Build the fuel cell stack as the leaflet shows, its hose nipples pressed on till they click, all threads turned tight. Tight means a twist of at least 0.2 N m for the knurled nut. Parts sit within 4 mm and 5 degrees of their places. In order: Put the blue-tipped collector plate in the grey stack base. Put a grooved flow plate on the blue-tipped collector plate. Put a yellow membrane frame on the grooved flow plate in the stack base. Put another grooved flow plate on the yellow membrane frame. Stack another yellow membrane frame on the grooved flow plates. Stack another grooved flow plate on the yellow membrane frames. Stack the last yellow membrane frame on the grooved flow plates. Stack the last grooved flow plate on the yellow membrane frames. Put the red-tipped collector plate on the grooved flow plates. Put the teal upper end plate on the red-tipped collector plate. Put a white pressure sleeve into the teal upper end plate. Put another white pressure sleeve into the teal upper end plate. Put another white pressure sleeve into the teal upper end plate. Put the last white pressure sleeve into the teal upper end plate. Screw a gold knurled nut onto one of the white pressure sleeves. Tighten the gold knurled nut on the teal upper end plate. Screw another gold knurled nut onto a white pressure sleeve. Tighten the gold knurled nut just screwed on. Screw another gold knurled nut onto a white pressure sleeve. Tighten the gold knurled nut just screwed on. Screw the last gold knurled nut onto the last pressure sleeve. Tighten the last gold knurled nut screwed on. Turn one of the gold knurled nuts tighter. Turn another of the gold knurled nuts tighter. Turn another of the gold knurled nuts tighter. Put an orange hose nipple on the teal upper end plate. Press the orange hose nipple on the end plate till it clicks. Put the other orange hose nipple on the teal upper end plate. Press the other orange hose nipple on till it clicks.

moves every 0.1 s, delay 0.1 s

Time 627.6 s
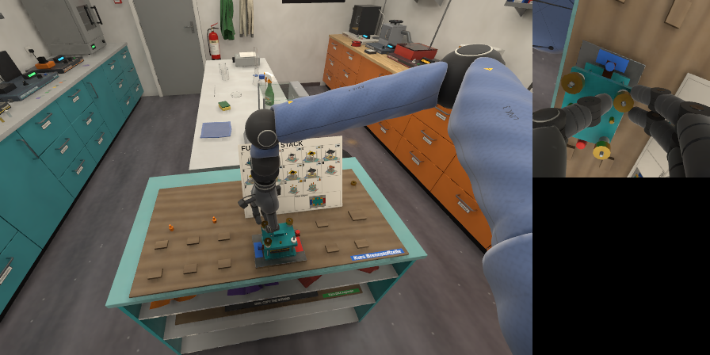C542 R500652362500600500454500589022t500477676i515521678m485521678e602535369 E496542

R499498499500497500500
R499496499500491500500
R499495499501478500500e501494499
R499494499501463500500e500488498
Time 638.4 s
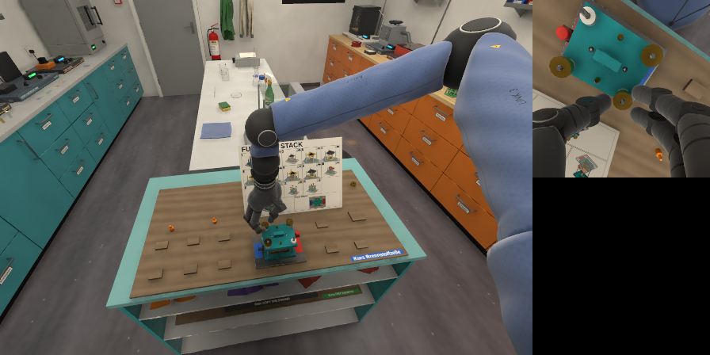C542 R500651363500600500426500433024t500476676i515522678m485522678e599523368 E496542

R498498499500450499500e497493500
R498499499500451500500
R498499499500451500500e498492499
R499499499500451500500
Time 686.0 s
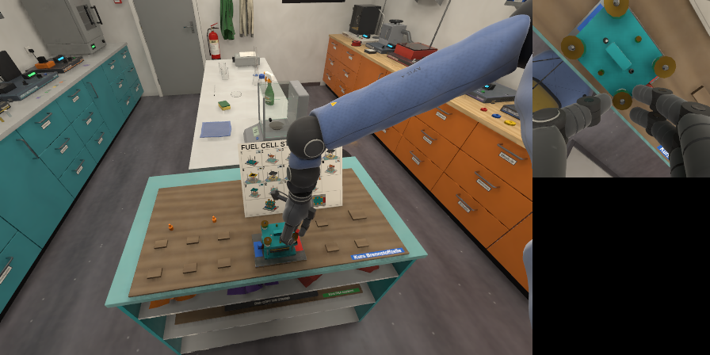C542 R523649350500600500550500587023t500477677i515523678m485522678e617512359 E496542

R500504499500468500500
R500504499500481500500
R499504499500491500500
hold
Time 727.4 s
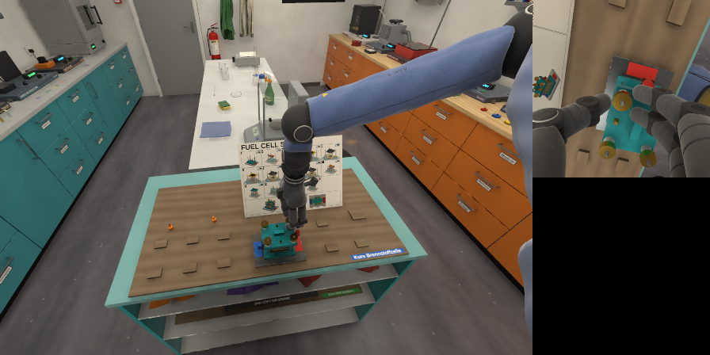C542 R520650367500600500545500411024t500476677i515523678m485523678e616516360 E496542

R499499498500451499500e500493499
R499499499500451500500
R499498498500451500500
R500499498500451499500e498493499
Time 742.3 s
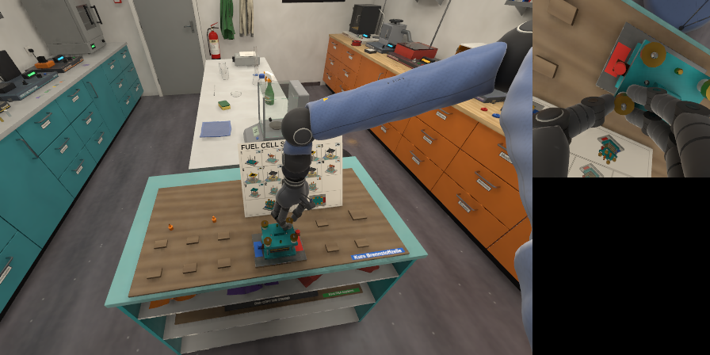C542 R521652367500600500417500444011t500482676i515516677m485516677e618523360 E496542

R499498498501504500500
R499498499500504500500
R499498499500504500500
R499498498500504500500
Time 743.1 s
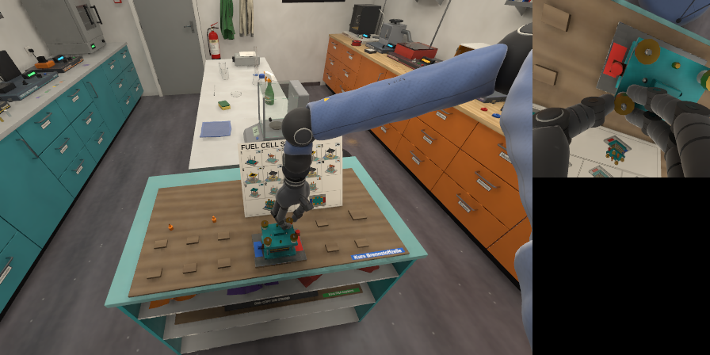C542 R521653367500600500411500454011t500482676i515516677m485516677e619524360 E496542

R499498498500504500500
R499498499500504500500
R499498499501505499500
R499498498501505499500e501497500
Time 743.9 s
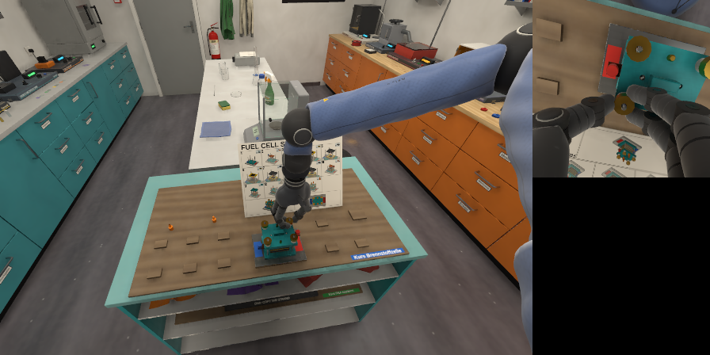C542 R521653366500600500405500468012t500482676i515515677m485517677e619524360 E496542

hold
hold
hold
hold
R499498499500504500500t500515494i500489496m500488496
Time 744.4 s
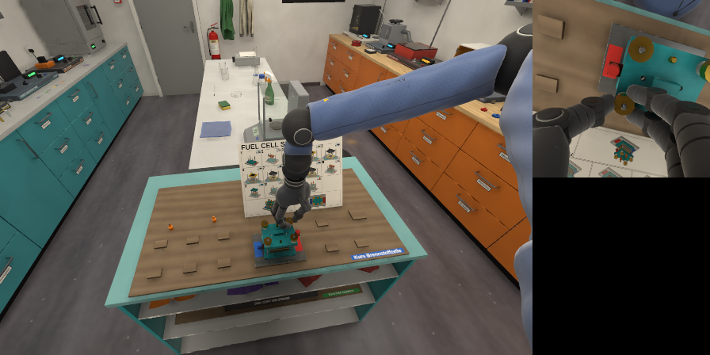C542 R521653367500600500407500464011t500482676i515516677m485517677e619525361 E496542

R499497499501506500500t500501500i500499500m500499500
R499497499501506500500t500499500i500501500m500501500
R499495499t500498500i500502500m500502500
R498491500500490500500t500497499i500503499m500502499
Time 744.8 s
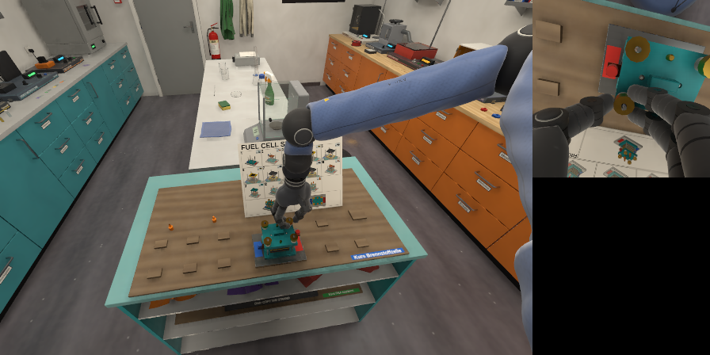C542 R521652366500600500405500469016t500480677i515517677m485519678e619525361 E496542

R498485500500474500500t500498499e502487496
R498482500500461499500i500501499e500482496
R499482499500455499500i500501500m500501500e499484496
R498486499500451499500t500499500i500502501e499487497
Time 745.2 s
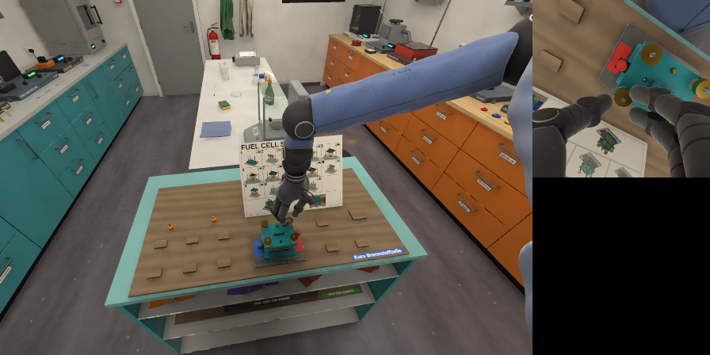C542 R520647367500600500425500433020t500478676i515520677m485521677e619519359 E496542

R496490499500450500500i500502501m500501500e498487497
R493494498500449500500t500499501i500502501m500501501
R490496497500449499500
R488498497500449499500e488494504
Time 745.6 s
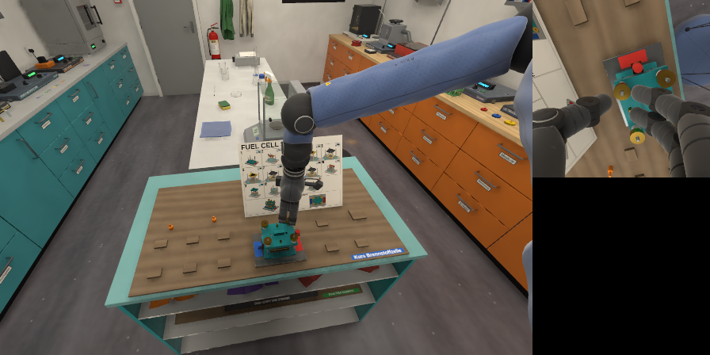C542 R519643367500600500490500401023t500477676i515521678m485522678e618514359 E496542

R485499497500449499500e486493505
R484499496500449500500e486493504
R482499495500448500500e486492504
R482499495500447500500e483494505
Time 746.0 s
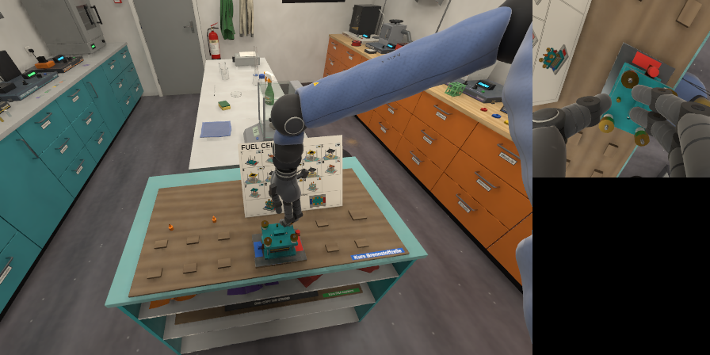C542 R513643365500600500560500420023t500476677i515522678m485522678e611510361 E496542

R481498496500446500500e482493505
R482498496500447500500e482493504
R483499496501448500500e483493503
R484499495501448500500e483494503
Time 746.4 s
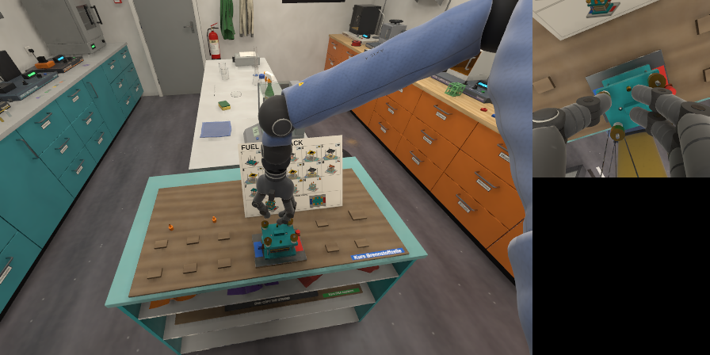C542 R506643364500600500599500485023t500476677i515522678m485522678e602506362 E496542

R486499496500449500500e485493502
R488498496500449499500e486491501
R491500497500449500500e488493500
R494502498500450500500
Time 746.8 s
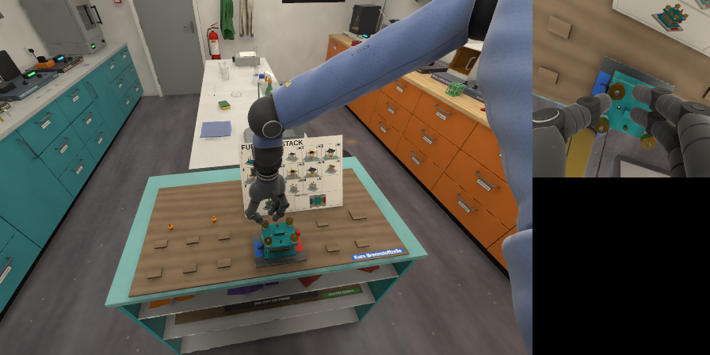C542 R501643362500600500582500557023t500476677i515522678m485522678e594502363 E496542

R496505498500452500500
R498511498500455500500
R499516499500461499500e491504504
R499516499500474500500e492506504
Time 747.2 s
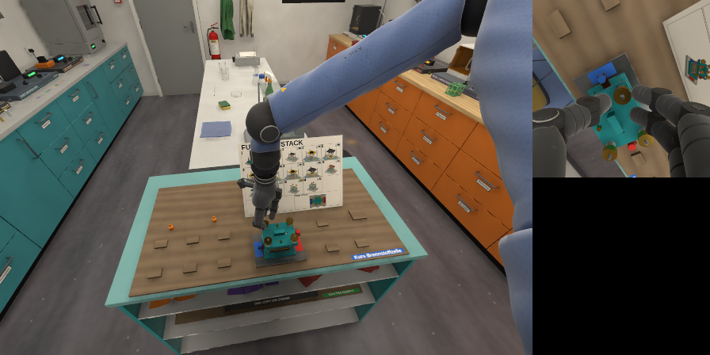C542 R500647362500600499528501596023t500476677i515522678m485522678e590501364 E496542

R499512498500486500500
R499506498500494500500
hold
hold
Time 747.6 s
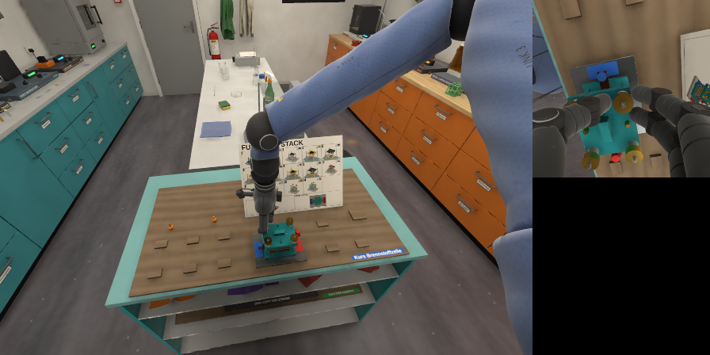C542 R500652362500600499508501600023t500476677i515522678m485522678e587502365 E496542

R499498499501502500500t500502500i500499501m500498500
R499499499501503500500t500505500i500496501m500494500
R499499499500506500500t500505500i500495500
R499499499500511500500t500502500i500494500m500494500
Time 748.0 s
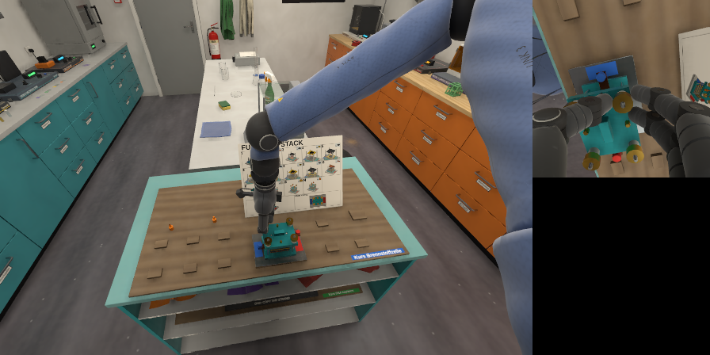C542 R500652362500600500511500599018t500479677i515520679m485519678e587502365 E496542

R498499499500522500500t500500499i500498499m500494499
R498499499500534500500t500507497i500495498m500496498
R498499499500542500500t500518493i500487495m500489495e507511502
R498499499500547501500t500528487i500480491m500481491
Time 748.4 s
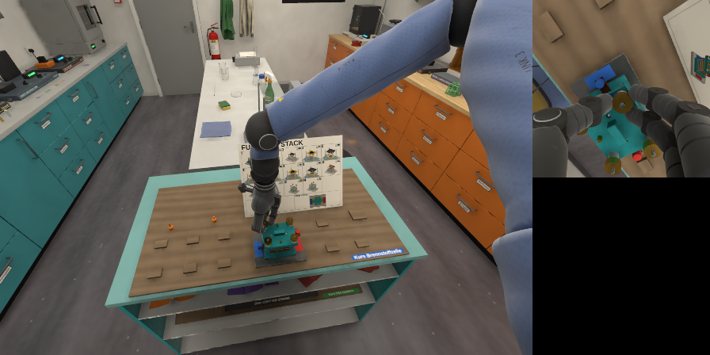C542 R499652362500600499548500588015t500479677i515518678m485516678e589505366 E496542

R498498500500549501500t500530486i500478491m500480491e508511501
R499498501500549500500t500528486i500479491m500479491
R499498501500549500500
R499498501500549500500m500480491
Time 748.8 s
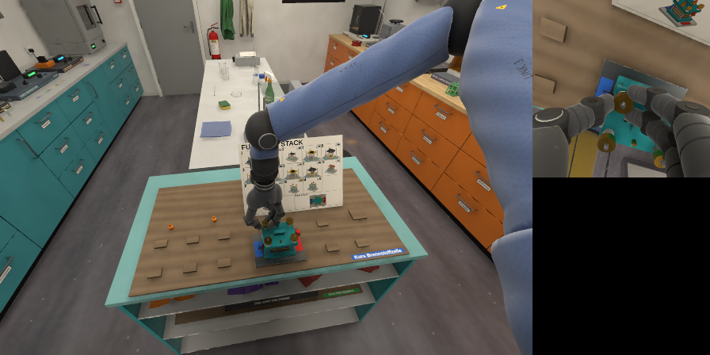C542 R499652362500600499593501536011t500482676i515516678m485515677e591509367 E496542

R499498501501549500500e507511502
R499498501501549500500
R500498501500549500500e507510501
R500498501500549501500
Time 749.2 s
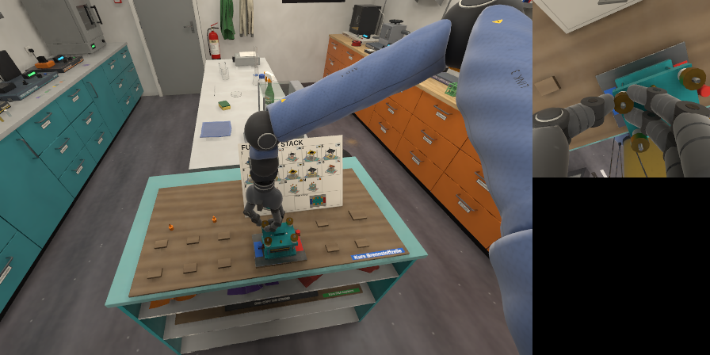C542 R499652363500600500594500466011t500482676i515516678m485515677e594514367 E496542

R500498501501549500500
R501498501500549500500e506511501
R501498501500549500500
R501498500501549500500e507508500
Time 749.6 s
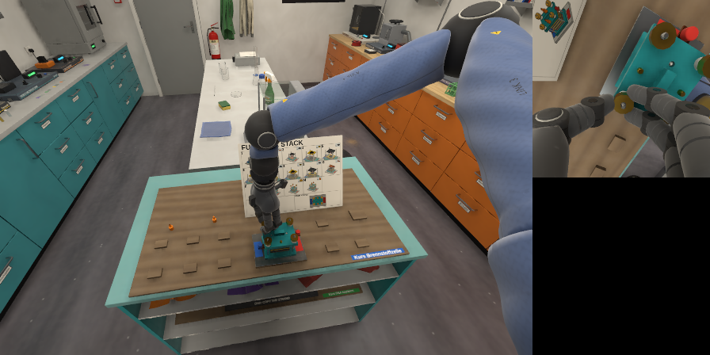C542 R499652363500600500548500412011t500482676i515516678m485515678e596519368 E496542

R501498500501549500500
R501498500500549500500
R501498499500549500500e507511501
R501498499500549500500
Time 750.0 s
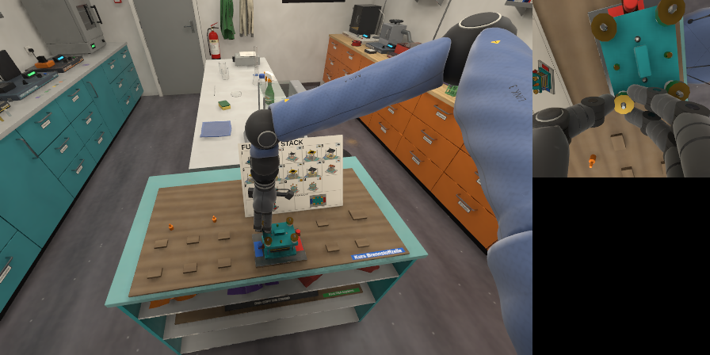C542 R499652363500600500479500402011t500482676i515516678m485515678e598523368 E496542

R501498499501549500500e505507500
R501498498501549500500
R501498498500549500500
R501498498500549500500e506509500
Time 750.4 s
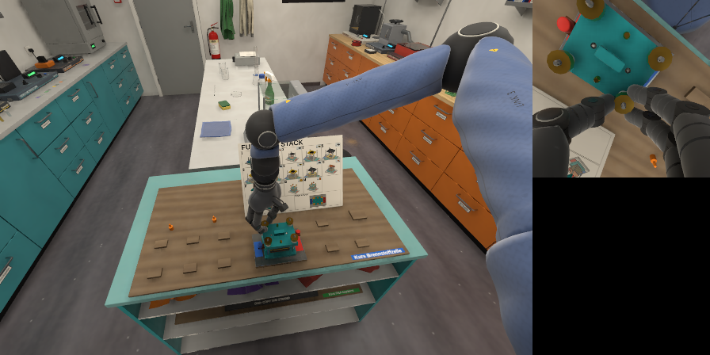C542 R500652363500600500420500440011t500482676i515516678m485515678e599526369 E496542

R500498498500548500500e503504500
R500498498500542500500e497489499
R500498498500536500500e497489499
R499498498500528500500
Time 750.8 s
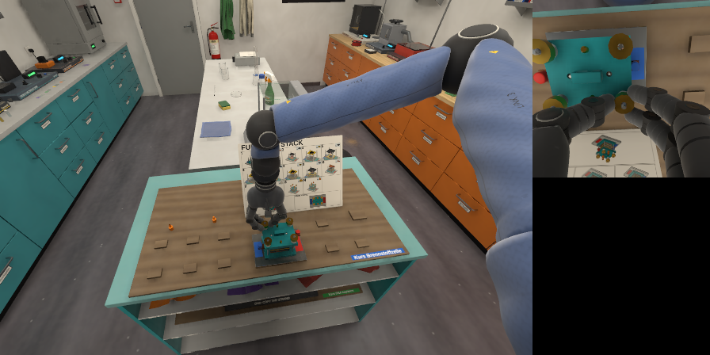C542 R500652363500600500400500501011t500482676i515517678m485515678e599527368 E496542

R499498499500522500500
R500498499500516500500e502502499
R499498499500513500500
R499498499500512500500
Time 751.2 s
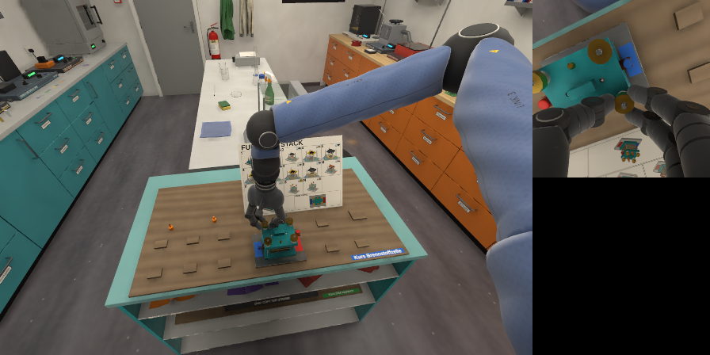C542 R500652363500600500405500531011t500482676i515516678m485515678e599526368 E496542

R499498499501511500500
R499498499501509499500
R499499499500497500500
Rm500477490
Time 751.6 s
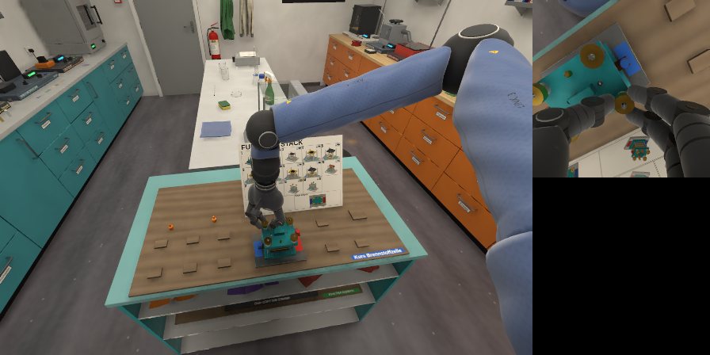C542 R500652362500600500409500542012t500482676i515516678m485516678e599527369 E496542

hold
hold
hold
R499498499500504499500t500515494i500488496m500487495
R498498499500507499500t500501500i500499500m500499500
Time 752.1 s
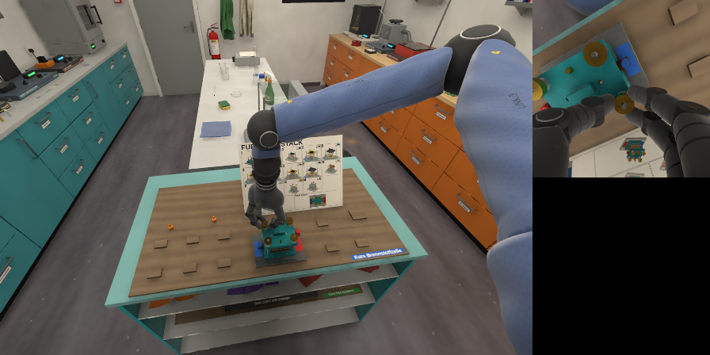C542 R500652362499600500407500536012t500482676i515516678m485516678e600527368 E496542

R498497499500507499500t500499500i500501500m500501500e497494500
R499495499500506500500t500498500i500503500m500502500e497486498
R499490500t500498499i500504499m500503499e497478496
R499484499500501500500t500497499i500505499m500505499e499478495
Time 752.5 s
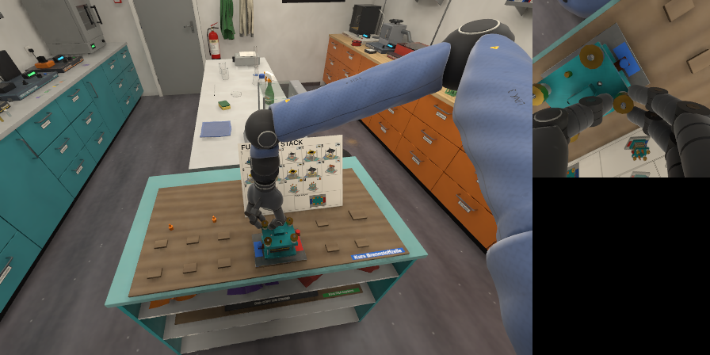C542 R500651362500600500410500544018t500479677i515519678m485519679e598524368 E496542

R496476500500496500500t500496500i500504500
R490472503500491500500t500498500
R476476510500486499500t500499500
R461486517500482499500
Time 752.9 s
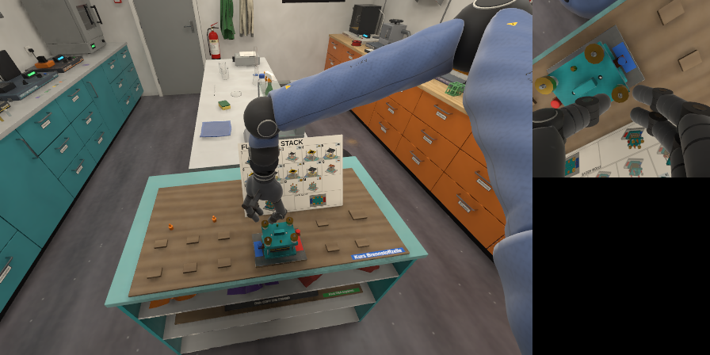C542 R498642363500600500408500539026t500475676i515523678m485523678e597515367 E496542

R453500520500477499500e455497510
R452511521500473500500e453503510
R454519520501472500500e453509510
R456523519501472500500e454513509
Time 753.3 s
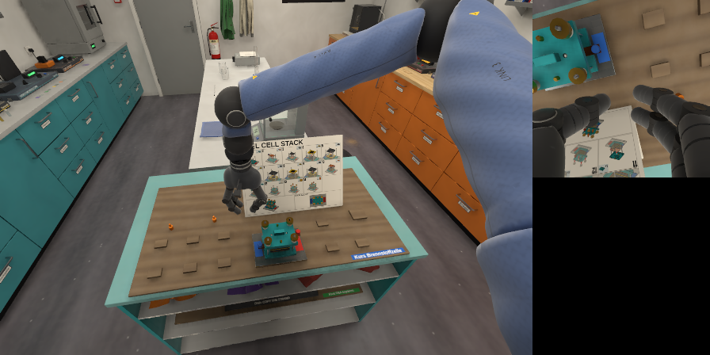C542 R481642371501600499400501508026t500475676i515523678m485524678e579512370 E496542

R457524519501471500500e456517508
R458525519501472501500e459523507
R459525518501475501500e459523505
R462525516501479500500
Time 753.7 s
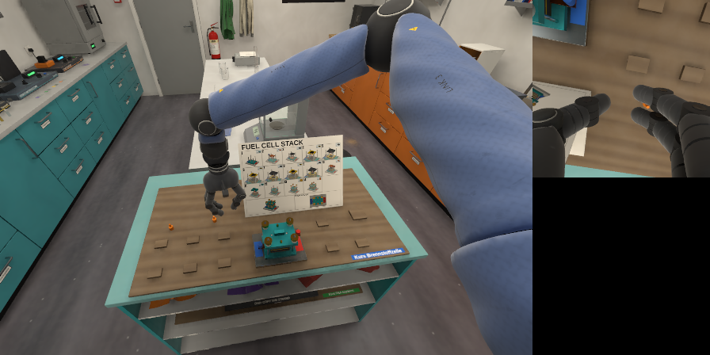C542 R462652379501600499406501467026t500475676i515523678m485524678e559519373 E496542

R469523513501484500500
R478521509501488501500
R489516504
R496511501
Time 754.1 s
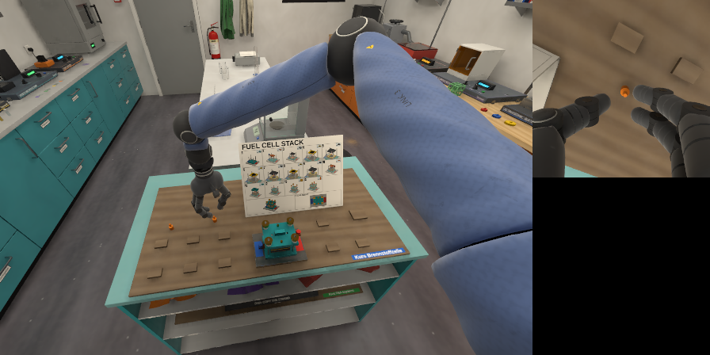C542 R450662385501600499417501444026t500475676i515523678m485524678e545526373 E496542

R499505500501500500500
R500502499
hold
hold
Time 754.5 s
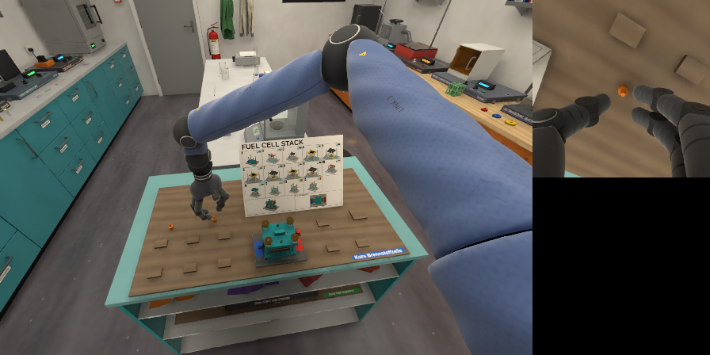C542 R448665386501600500418501443026t500475676i515523678m485524678e543528373 E496542

R499503499500499501500t500502500i500498500m500497500
R500508498t500505499i500496499m500497499
R500513498t500502500i500498500m500498500
R499514499t500506498i500495498m500496499
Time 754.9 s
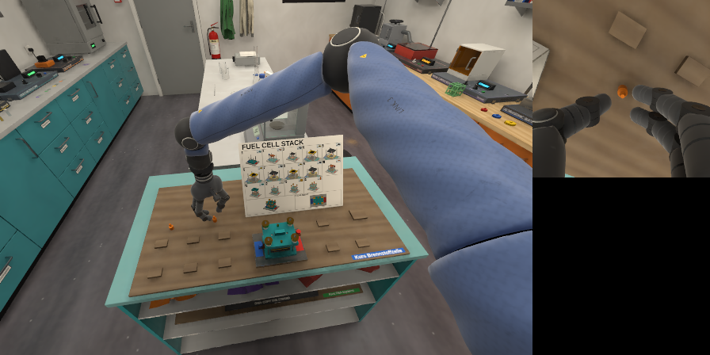C542 R449667386500600500419500442022t500477676i515522678m485522677e544529374 E496542

R499514500t500499501i500500501m500500501e495510501
R499514499t500504499i500497499m500498499
R499511498t500497501i500502501m500501501
R500508498
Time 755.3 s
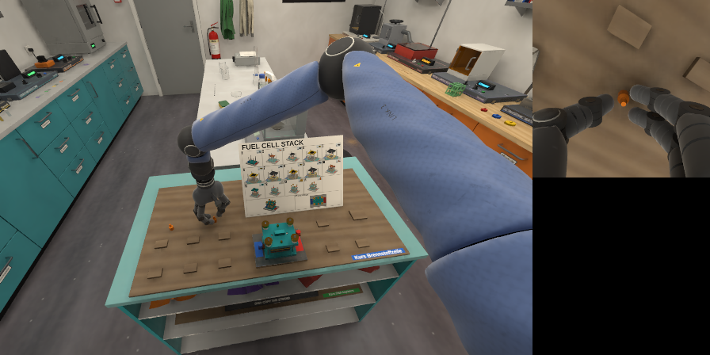C542 R448674386500600500419500442018t500480676i515520678m485520677e542534374 E496542

R500503500
hold
R499499499
hold
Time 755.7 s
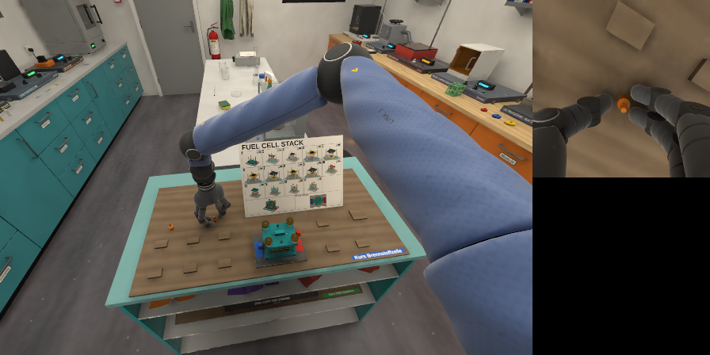C542 R449677386500600500419500442021t500478676i515521678m485521678e542535374 E496542

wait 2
R499499499t500504500i500495500m500495500
hold
Rt500504500i500495500m500495500
Rt500504500i500495500m500495500
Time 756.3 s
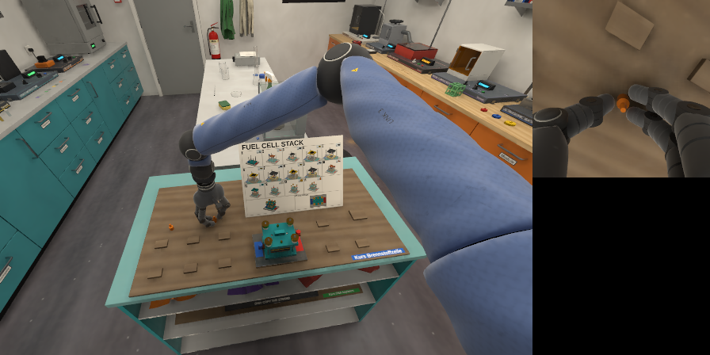C542 R448677386500600500419500442014t500481676i515517678m485517678e542535374 E496542

Rt500504500i500495500m500495500
R499500500t500504500i500495500m500495500
Rt500504501i500495500m500495500
Rt500499500i500495500m500494500
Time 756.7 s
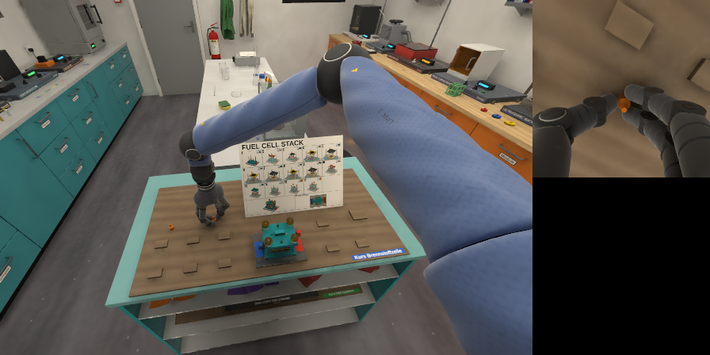C542 R448677386500600500419500442006t500485676i515513678m485512678e542536374 E496542

R499500499t500502499i500498499m500498499
R499500499t500505498i500496498m500497498
Rt500506497i500497498
R500499499t500506498i500496499m500497499
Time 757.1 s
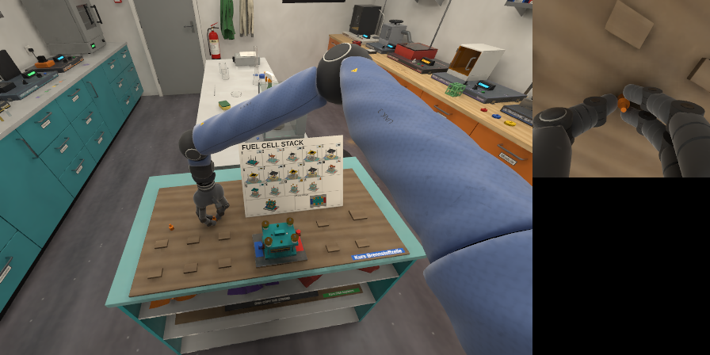C542 R448677386500600500418500442004t500485677i515512678m485510678e542536374 E496542

Rm500497499
hold
Ri500496498
R499499499
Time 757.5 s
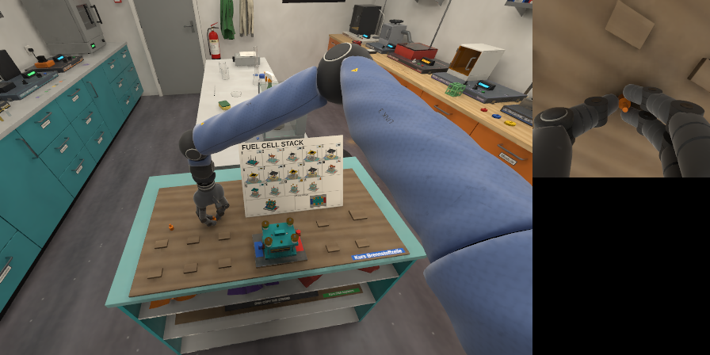C542 R448677386500600500419500442003t500486676i515512678m485511678e542535374 E496542

R499498499
R499494499
R501488498500499500500
R507482496500496500500
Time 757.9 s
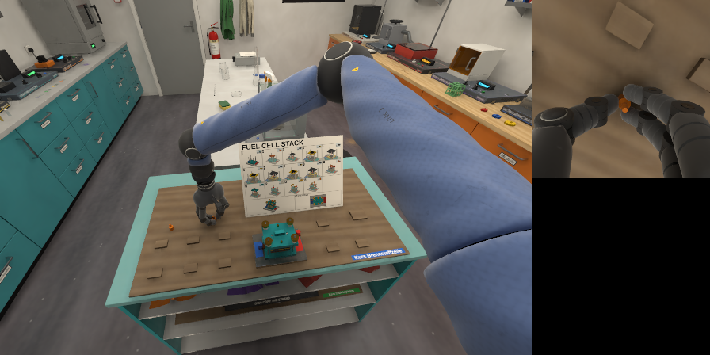C542 R448675386500600500419500442003t500486676i515512678m485511678e542535374 E496542

R514477494500493500500
R523473490499489500500e524475498
R531471487499485500500e532472497
R537470486499482500500e536469495
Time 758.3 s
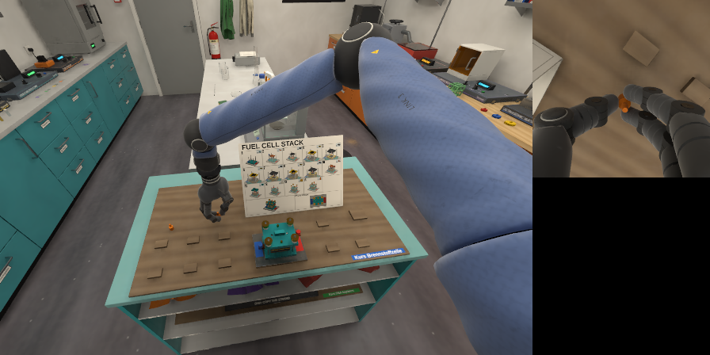C542 R456665383499600500427499432003t500486676i515512678m485511678e549527374 E496542

R540470485499480500500
R540471485499479500500
R540471484499479500500
R540471484499479499500e538472488
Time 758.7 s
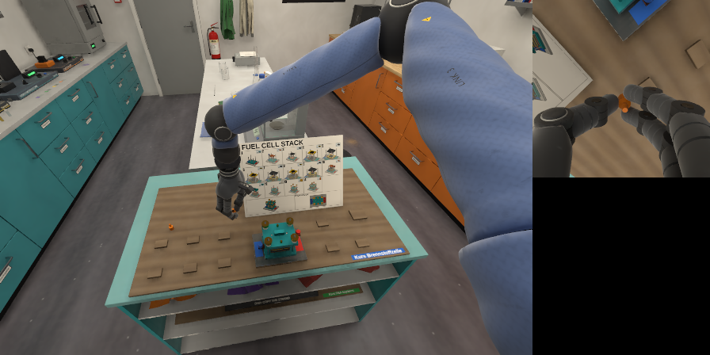C542 R473653377498600499449498414003t500486676i515512678m485511678e566513371 E496542

R540472484498479499500e537472486
R542476484498479499500e539475485
R544481484499479499500e541480485
R543488483499479499500e539486486
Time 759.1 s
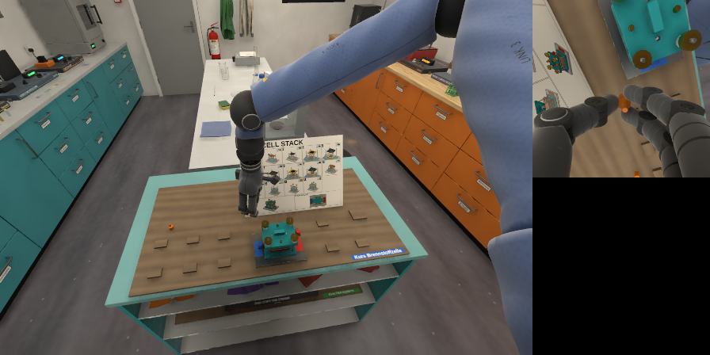C542 R491643371499600498478497402003t500486676i515512678m485511678e583501366 E496542

R540495484498480499500e535491487
R533501487498482499500e528496490
R524504490499485499500e519500494
R513507494500489499500e509503499
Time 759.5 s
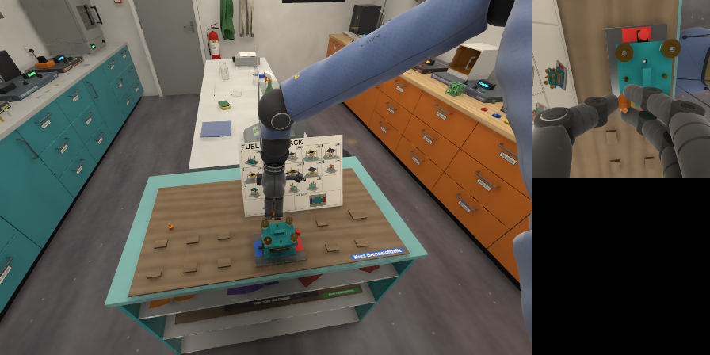C542 R507641366499600496506496400003t500486676i515512678m485511678e597496360 E496542

R504507497500493499500e502505502
R500504499499496500500e500503501
Re501502500
R500498498500500500500
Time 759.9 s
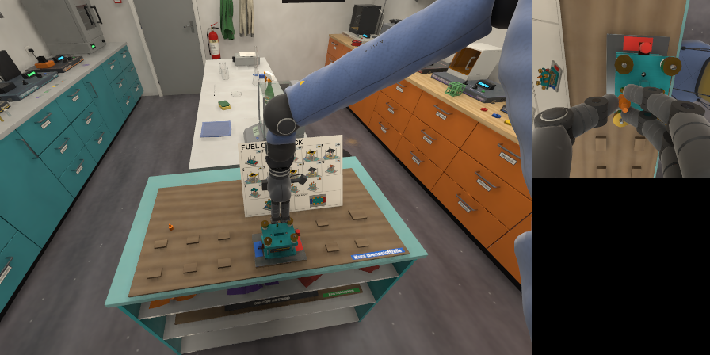C542 R510644365500600495516495401003t500486676i515512678m485511678e599497360 E496542

hold
R499500499
R499504499
R499509499
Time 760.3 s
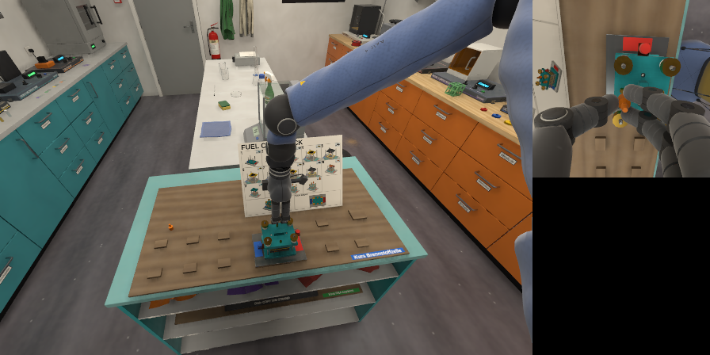C542 R510644365500600495515495401003t500486676i515512678m485511678e599497360 E496542

R500511498
R500512498
R499509499
R498506499
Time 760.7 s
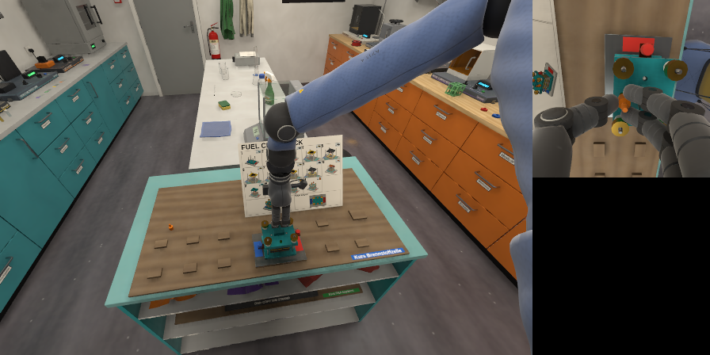C542 R510650365500600495515495401003t500486676i515512678m485511678e599501361 E496542

R498504499
R499504499
R499504499
R499503499
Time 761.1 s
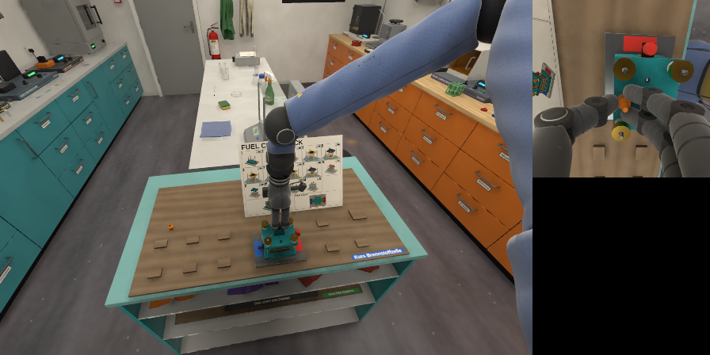C542 R510652365500600495515495401003t500486676i515512678m485511678e598503362 E496542

hold
R500500499
hold
hold
